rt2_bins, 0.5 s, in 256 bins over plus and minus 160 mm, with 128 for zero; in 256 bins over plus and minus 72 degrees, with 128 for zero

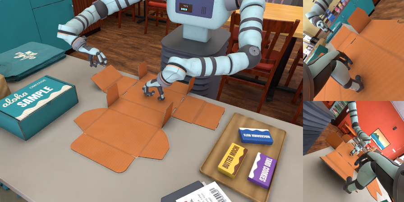R 504 -265 875, -1 33 -94, -1 94 33, 26, tips 13 13 91, 13 66 92, 5 36 62. L 502 5 801, 0 -1 -100, -1 100 -1, 26, tips 14 -13 90, 13 -65 92, 5 -37 62. Base. Camera 1192 371 1373, -70 -38 -60, -48 87 1

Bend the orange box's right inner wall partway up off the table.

0 128 145 97 131 128 128 173 128 128 128 128 128 128 128 128 128 128 128 128 128 128 128 159 128 128 128 128 128 127 128 128 128 128 128 128
